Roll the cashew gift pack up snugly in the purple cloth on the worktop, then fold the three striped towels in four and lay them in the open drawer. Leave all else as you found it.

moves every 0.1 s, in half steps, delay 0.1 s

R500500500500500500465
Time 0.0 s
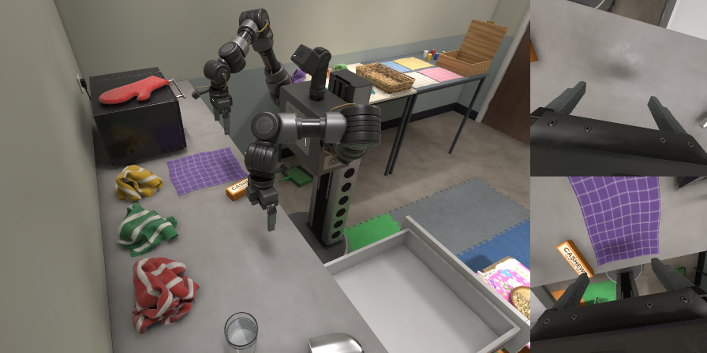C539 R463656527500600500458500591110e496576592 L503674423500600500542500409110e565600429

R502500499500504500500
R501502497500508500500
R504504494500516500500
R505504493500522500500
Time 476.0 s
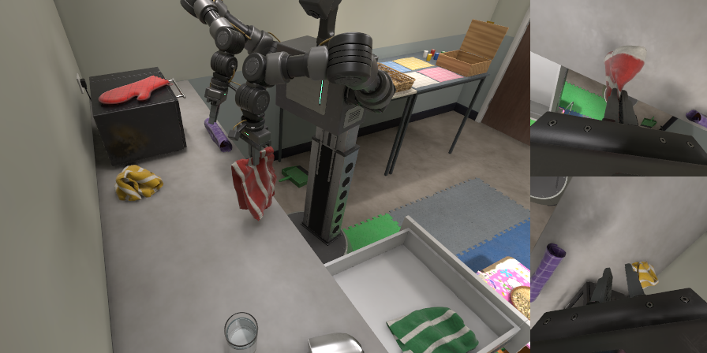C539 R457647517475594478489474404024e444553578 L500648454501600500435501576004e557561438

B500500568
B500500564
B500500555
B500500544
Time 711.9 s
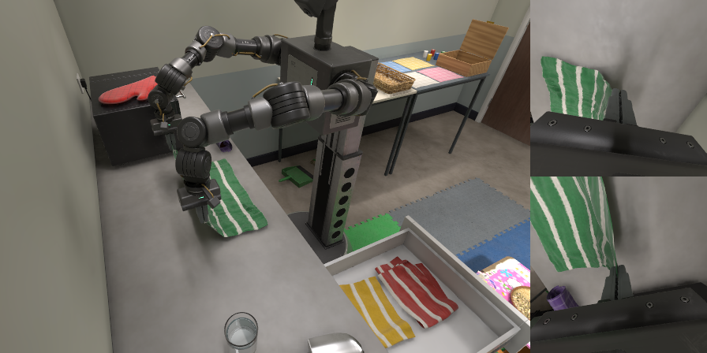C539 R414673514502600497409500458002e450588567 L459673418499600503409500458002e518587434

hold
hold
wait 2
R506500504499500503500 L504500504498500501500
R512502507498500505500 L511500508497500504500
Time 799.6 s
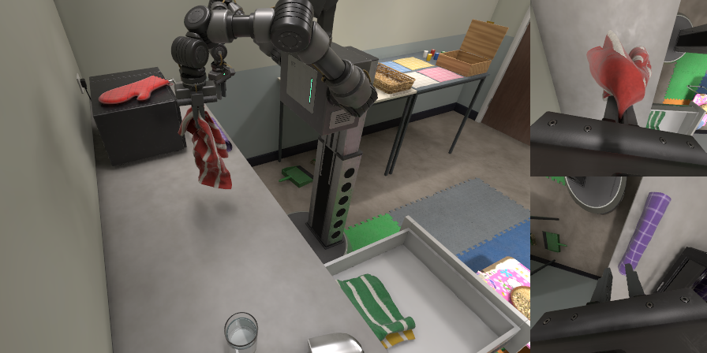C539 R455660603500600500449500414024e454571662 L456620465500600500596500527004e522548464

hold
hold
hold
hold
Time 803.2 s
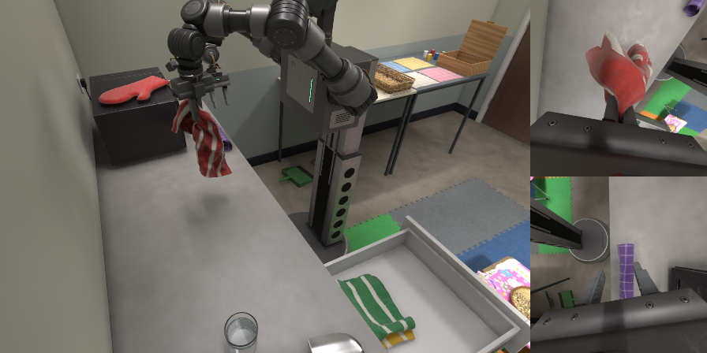C539 R458658575519592466419496442050e449580660 L454615469500600500578500562004e519547470

R505496442480526486500 L495490509500476500500
R507494441478524486500 L495490509500476500500
R507496441476524487500 L495492507500476500500e498496514
R507500443475522490500 L495494507500476500500
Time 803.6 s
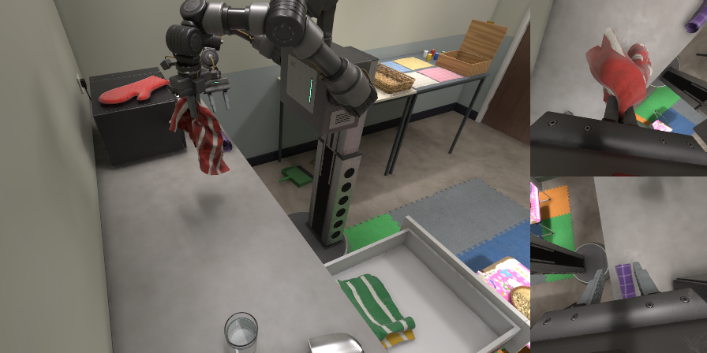C539 R459657564522584451410498457050e447584659 L453614470500600500567500574004e518547474

R509502442474522493500 L495494507500476500500
R510504444471520496500 L493494508500476500500
R510504444472520498500 L493494508500478500500
R509504446472522498500e487540491 L493494508500478500500e498498514
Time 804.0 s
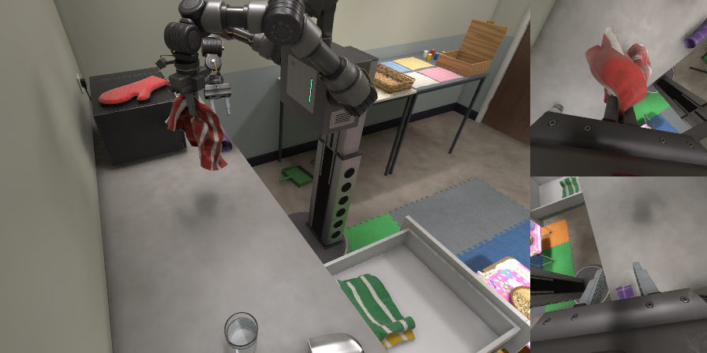C539 R460658553518575436405498470050e445592659 L451613472500600500555500583004e517547476

R511502445470522497500e487542487 L495496507500478500500
R511502445470522497500e485552483 L495494507500476500500
R511502445470520499500 L495494507501476502500
R509502446472520498500 L492494506500478500500
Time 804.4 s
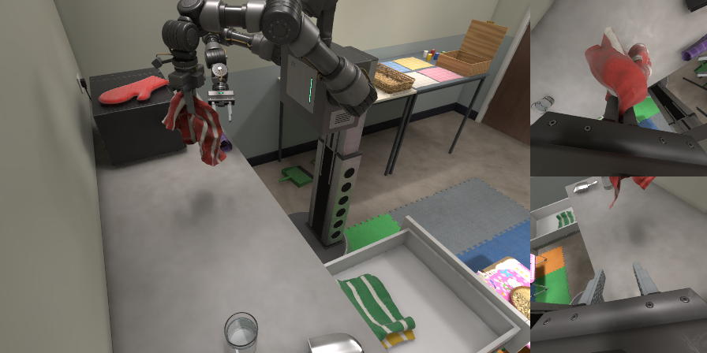C539 R462658541508558419401495487050e442600656 L450612473500600500540500592004e516547479

R509504446472520498500 L492496506500478500500e496498515
R509502446470522497500 L493496508500478500500
R510502448470522497500 L495494507500478500500
R511502450472520498500 L495494507500478500500
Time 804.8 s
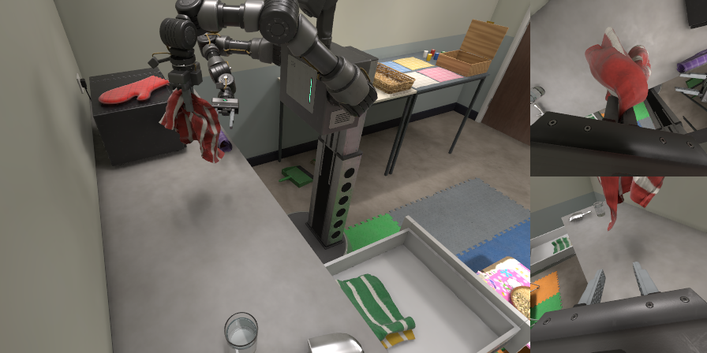C539 R464659530496542409400495502050e438615649 L448611475500600500525500597004e515547482

R507502456475518499500 L495496507500480500500e497500513
R506502462479516499500 L496496504500482500500
R504502471484512499500 L497496504500486500500
R504500480488508499500 L499496503500490500500
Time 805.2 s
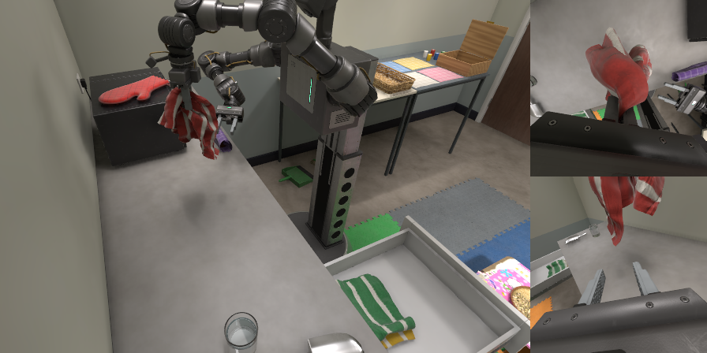C539 R465659522486528405401498514050e439636642 L447610476500600500513500599004e514548485

R502500490493506499500
hold
R502500499498500501500
hold
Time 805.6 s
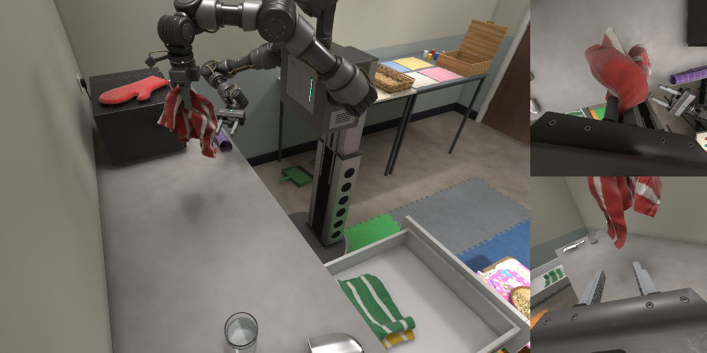C539 R466660519481521404402500520050e442645640 L447609476500600500508500600004e513548486

hold
hold
L501500502
hold
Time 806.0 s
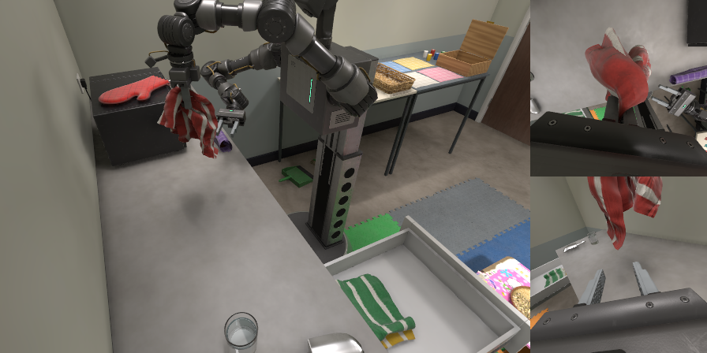C539 R466660518481521404402500520050e442645640 L447609476500600500508500600004e513548486

hold
hold
hold
hold
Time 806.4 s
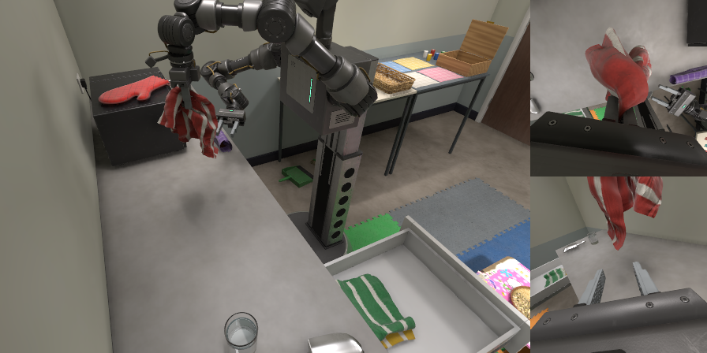C539 R466660519481521404402500520050e442645640 L447610477500600500508500600004e513548485

hold
hold
R498498496498500496500
R498498492497500490500
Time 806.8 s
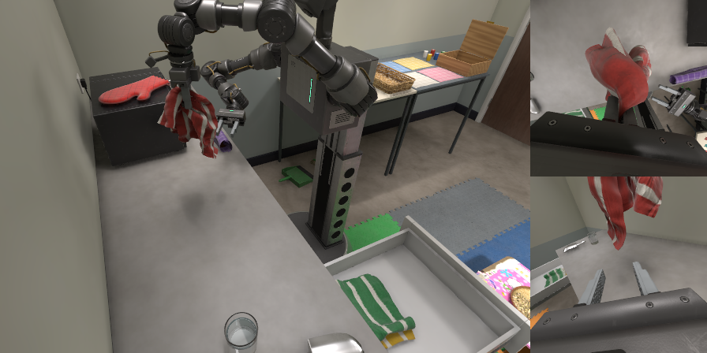C539 R466660518481521404402500520050e442645640 L447610477500600500508500600004e513548485

R496498487497500484500
R494498483495500480500
R492498479493500477500e492486484
R490498476490502471500e490488480
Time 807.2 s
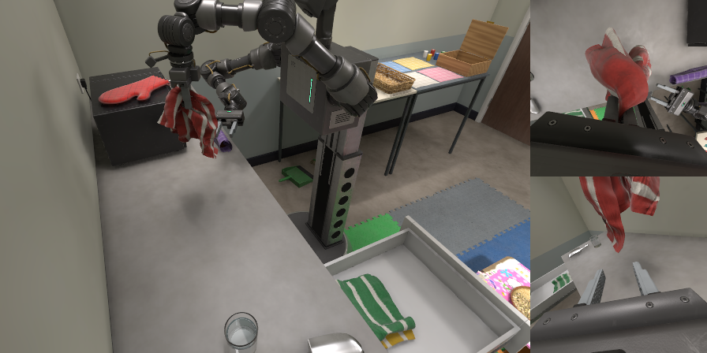C539 R465659516483520403403512519050e441643638 L447610477500600500508500600004e513548485

R489496474491502469500e492490479
R489496474491502469500e495494480
R491496473491500469500
R489498474491500469500
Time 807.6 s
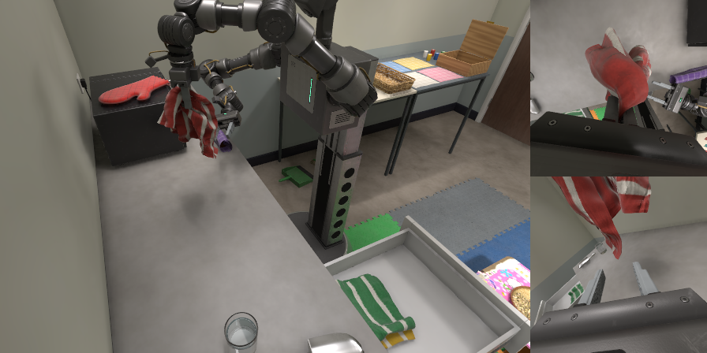C539 R463659510486517402408534519050e439641634 L447609477500600500508500600004e513548486

R489496474491500469500
R489496474490502471500
R492498470492502475500
R492500466493500481500
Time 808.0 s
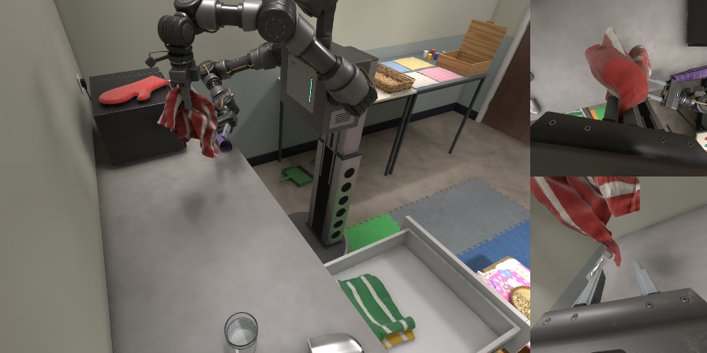C539 R461658505489513402417553517050e439642631 L447610477500600500508500600004e513548485

R496500464496498488500
R496502464497500495500
R498504463498500496500
R498506463
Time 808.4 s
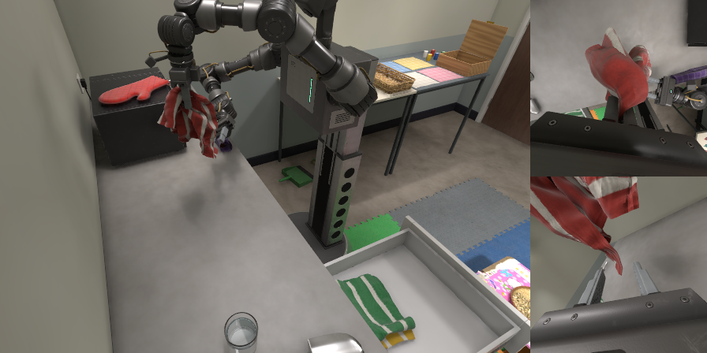C539 R460658498490511401421560515050e438643625 L447610477500600500508500600004e513548485

R497504468499498498500
R497502472e497496472
R498500479
R499500485
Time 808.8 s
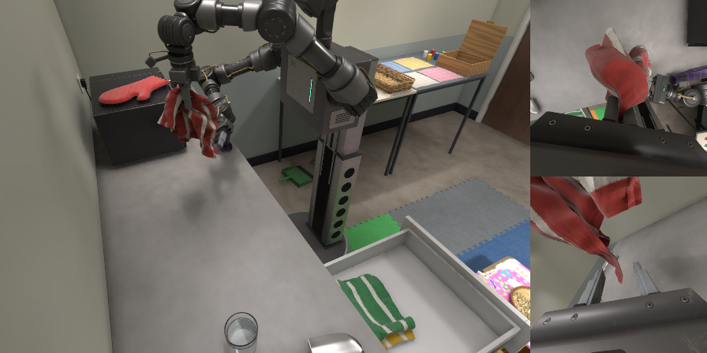C539 R459659492491511401422561514050e438644619 L447610477500600500508500600004e513548485

R501500493500500500500
R499500498
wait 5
R500500500500500500492
hold
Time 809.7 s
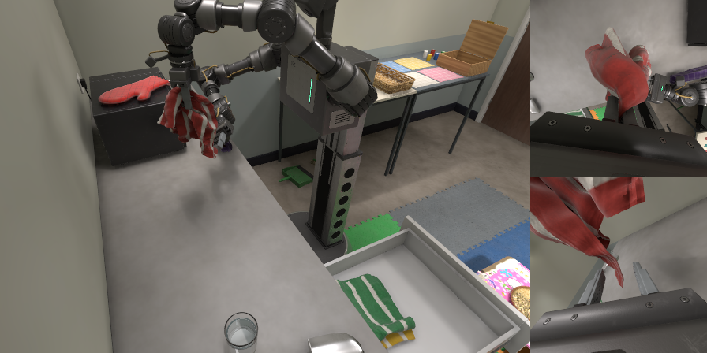C539 R459659490491511401422561514050e438644617 L447610477500600500508500600004e513548486

hold
R503500501500500500492
hold
R500500500500500500492
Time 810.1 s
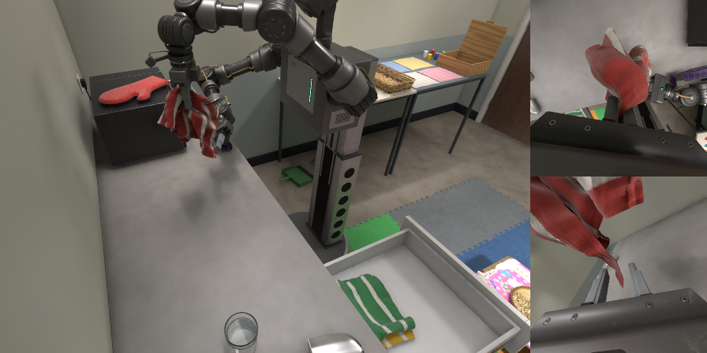C539 R459659490491511401422561514034e438644617 L447610477500600500508500600004e513548486

hold
R500498500500500500492
hold
R500500500500500500492
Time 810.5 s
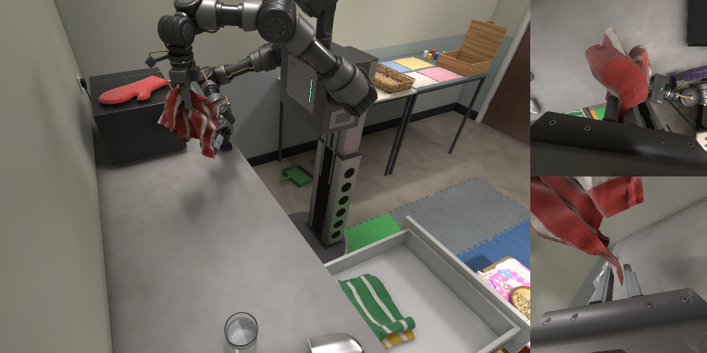C539 R459659490491511401422561514019e438644617 L447610477500600500508500600004e513548486

R500500500
R500500500500500500496
hold
R500500500500500500497
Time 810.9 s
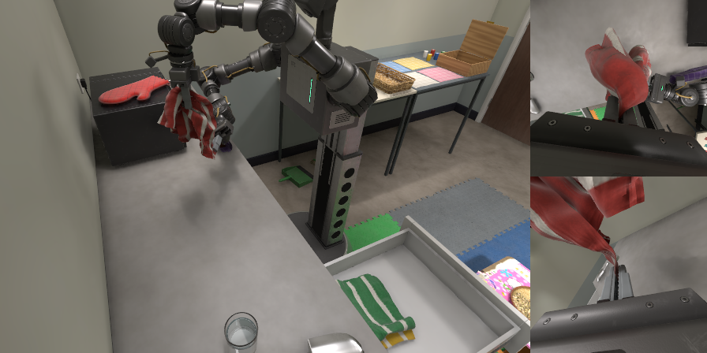C539 R459659490491511401422561514003e438644617 L447610477500600500508500600004e513548486

hold
hold
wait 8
R501498502503498501500 L503504496500498500500
R499494507506496504500 L504510494500494500500
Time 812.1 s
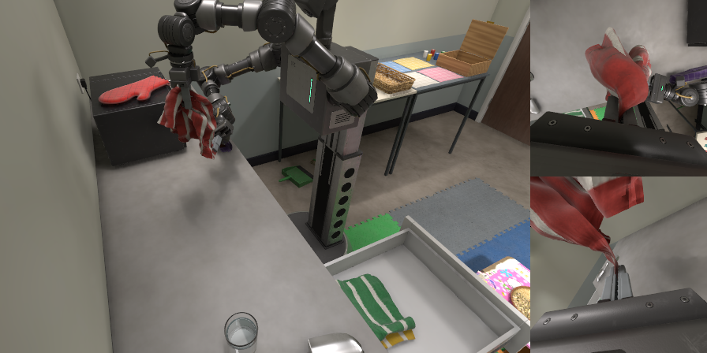C539 R459659490491511401422561514002e438644617 L447610477500600500508500600004e513548486

R496492511511494508500 L506518490500492500500
R496490511514492511500 L510522488500490500500
R495488513520488513500 L514528484501488502500
R495484518523486515500 L515534481501486502500
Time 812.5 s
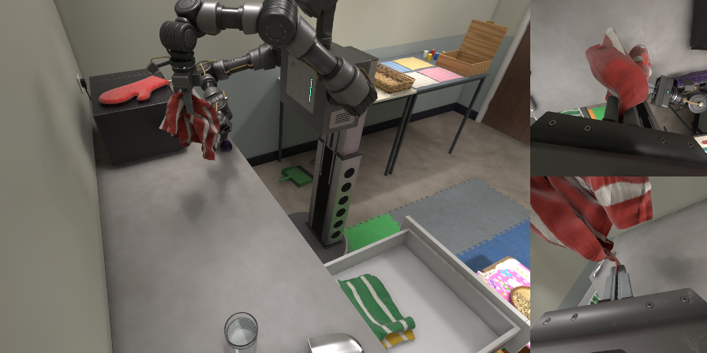C539 R458658492495518402418556515002e436637618 L448613475500600500502500600004e514549481

R495484521526486516500e484408508 L516538479500484500500
R495484521526486516500e487406502 L516538479500484500500e515504457
R493484521526486516500e493408499 L517538480500484500500e515502459
R493484521524486517500e496416497 L516536483500484500500
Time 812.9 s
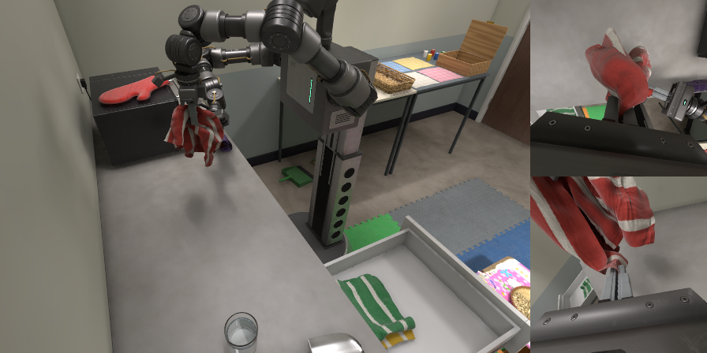C539 R457655496500532405412545515002e433620620 L451620471500600500493500600004e516550471

R492480520524486517500 L516538483500484500500
R493478517526484516500 L514540482500486500500
R494474514525484514500 L513544485500486500500
R496472511524484513500 L512544488500486500500
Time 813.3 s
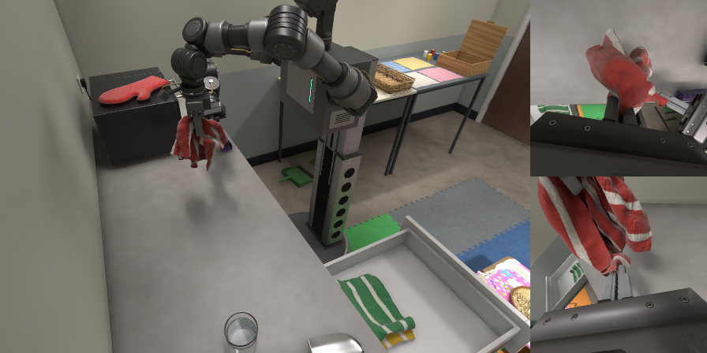C539 R455651500505548412406533512002e433604619 L454628468500600500482500598004e518552462

R498468510524482513500 L511544490500486500500
R496466511525482514500 L511544490500486500500
R496466511525482514500 L511546490500486500500
R495468509522482514500 L510546488501486502500
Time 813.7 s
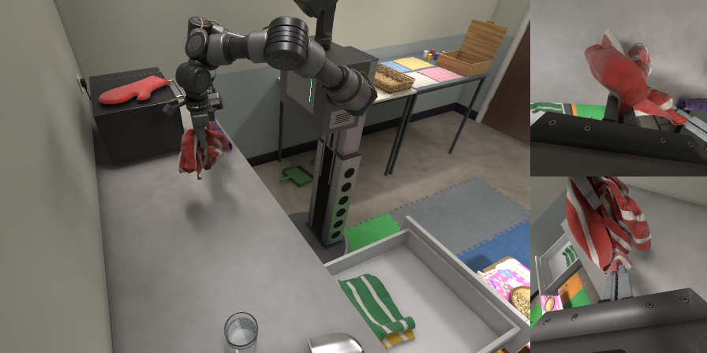C539 R455645502510562422403522505002e435590616 L456637465500600500473500596004e518557456

R495468509522482514500e523430475 L510546488500486500500
R495468512524482513500 L510544488500486500500
R496470511521484512500 L509540491500488500500
R495476509518488509500 L508532494500490500500e499528476
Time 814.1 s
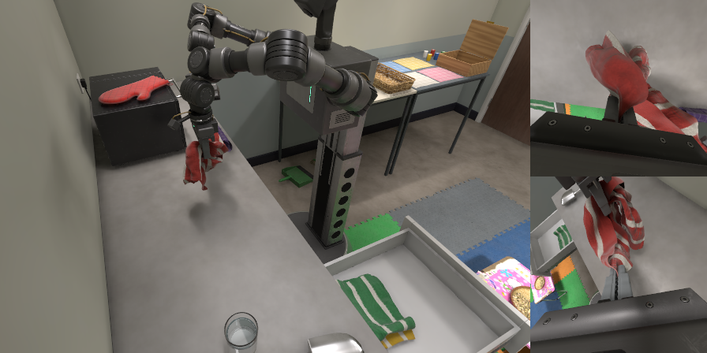C539 R454639504513575435401513496002e440576611 L458646463500600500464500593004e518562450

R498482505512490507500 L506524495500492500500e500522482
R497486504510492506500 L504516496500494500500
L502510499
L500502500500498500500
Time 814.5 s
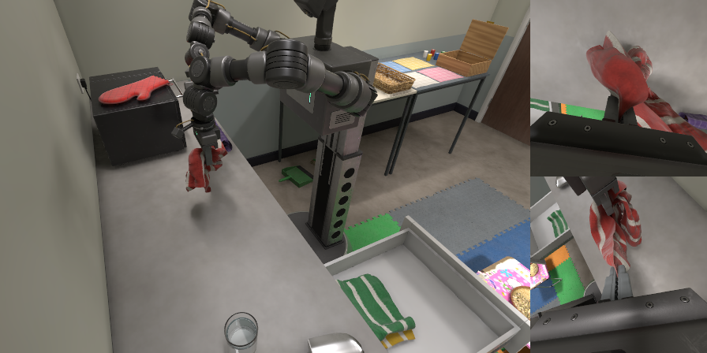C539 R453635505513582444401508489002e443569607 L459652462500600500459500591004e518566446

hold
hold
hold
hold
L502500499500500500540
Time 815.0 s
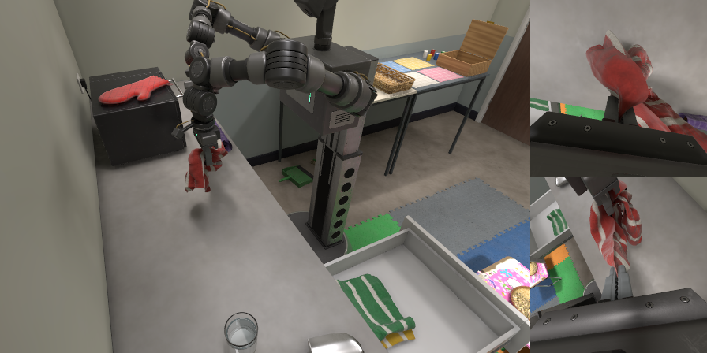C539 R453635505513582444401508489002e444569607 L459652462500600500458500591004e518567446

L500500500500500500540
L501500502500500500540
L501500502500500500537
hold
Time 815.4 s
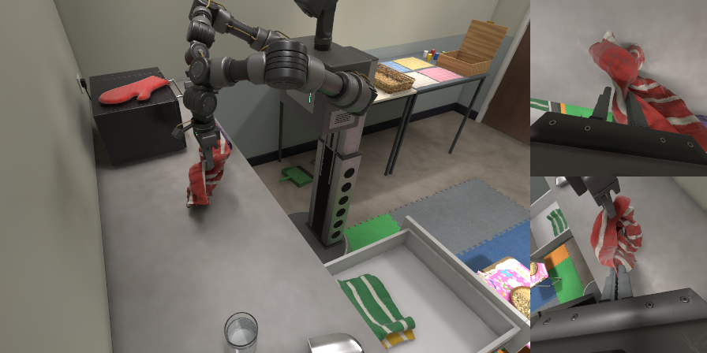C539 R453635505513582444401508489002e444569607 L459652462500600500458500591034e518567446

hold
hold
hold
R501498502 L502498499
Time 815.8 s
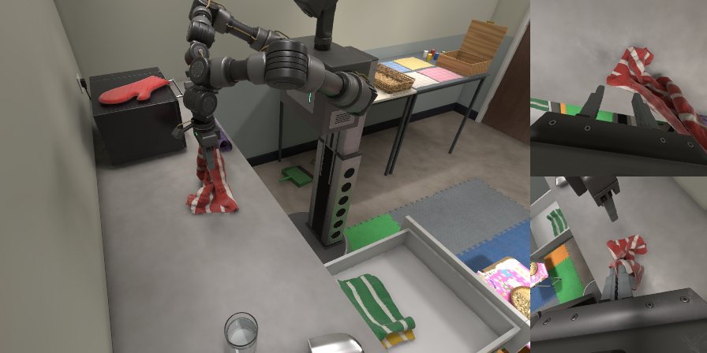C539 R453635505513582444401508489002e444569607 L459652462500600500458500591050e518567446

R499490503502496504500 L505494493500496500500
R499482503505492506500 L510490488500492500500
R499470503509488509500 L517486480500488500500
R502462504512484510500 L523482475500486500500
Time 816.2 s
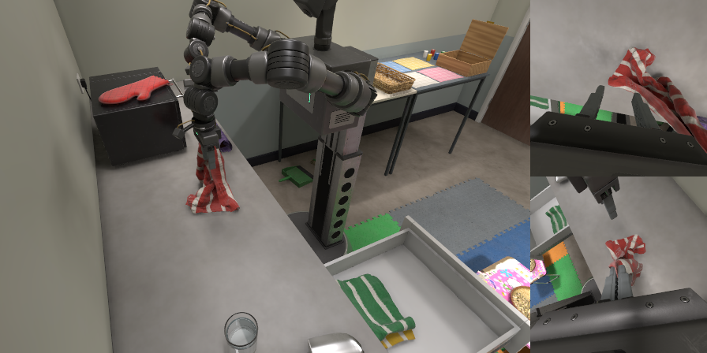C539 R452632506513584446401506486002e445567607 L460651460500600500455500589050e519566445

R501454502512482510500 L531480472502480499500
R501454502512486510500 L531482473505474497500
R500456500509492505500 L530488479509470496500
R499460498507498501500 L526494485511468495500
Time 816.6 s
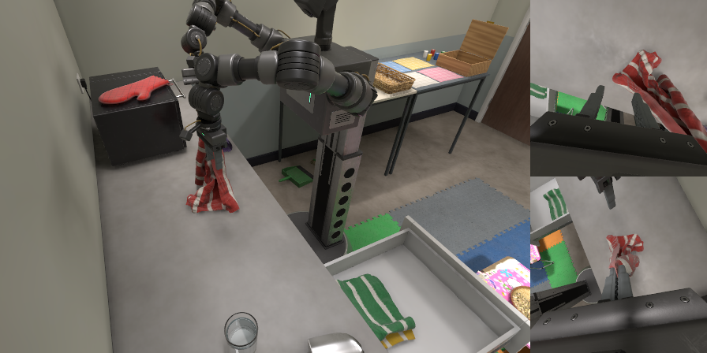C539 R453623506512588454403501476002e450559603 L466647455501600502442499581050e525565440

R498464496505502497500 L526496489512468492500e522500480
R500464496505504497500 L525496492513468491500e522494485
R500466496505504497500 L524496490514466493500e524498481
R502464495504504498500 L526498489514466493500
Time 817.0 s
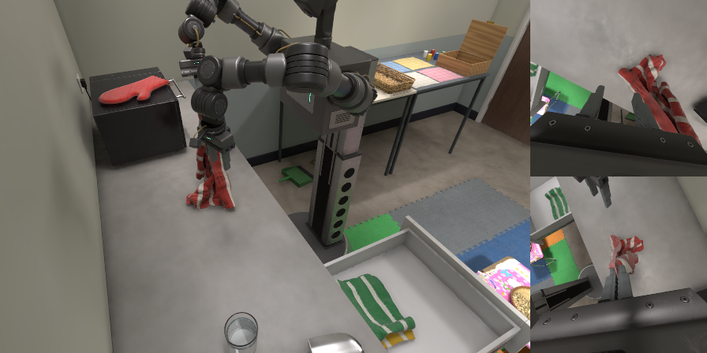C539 R452617506513590458403503477002e454554600 L471646453504599510427496568050e529565436

R502464495504504498500 L526498489514468493500
R502464495505504497500 L524498490513468491500
R500466496505502497500 L522498491513468491500
R500466496505502497500 L525496492514466493500
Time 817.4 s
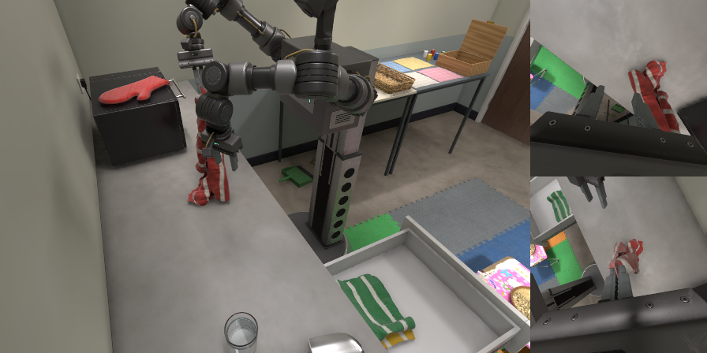C539 R453610505513591460402506480002e458550597 L475646450506598521413494550050e534567431

R500464496505504497500 L524496490513466494500
R503464496505504497500e530476483 L524496490513468494500e535508476
R503464496504504498500 L524496490513468491500e535502481
R500464496504504498500 L524496490514468493500e538506477
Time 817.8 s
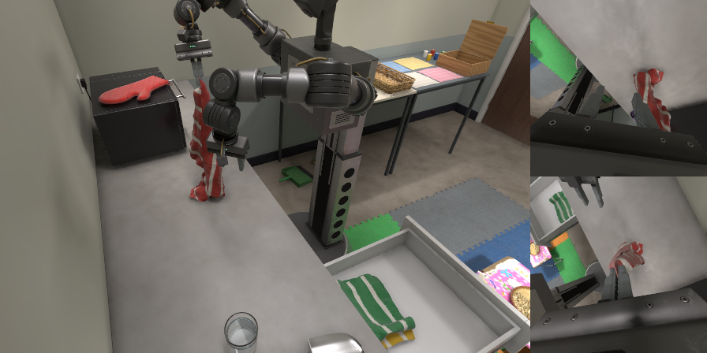C539 R453602504514592464402509483002e463546593 L481645448504595532403496525050e541570425

R500464496504504496500 L522496494514468493500
R500466496504504496500 L520500495515468495500
R502470495503506496500 L519506502518470500500
R502474495503508496500 L516510510521472505500
